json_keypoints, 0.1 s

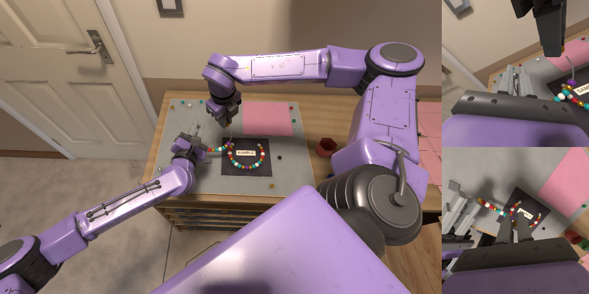R 456 -275 984, 5 -10 -99, 15 -98 11, 14. L 494 -193 972, 72 -68 -14, -63 -56 -54, 13. Base. Head -32 58. Camera 108 -38 1505, 44 -28 -85, -54 -84 0
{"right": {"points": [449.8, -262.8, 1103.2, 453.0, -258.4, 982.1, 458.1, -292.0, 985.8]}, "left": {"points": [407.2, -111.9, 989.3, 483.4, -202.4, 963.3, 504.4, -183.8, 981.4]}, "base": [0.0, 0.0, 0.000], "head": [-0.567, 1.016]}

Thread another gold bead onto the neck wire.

{"right": {"points": [444.3, -263.5, 1096.5, 448.8, -265.6, 976.2, 451.8, -285.3, 978.3]}, "left": {"points": [407.3, -111.6, 989.4, 487.7, -198.4, 967.0, 500.4, -187.2, 977.9]}}
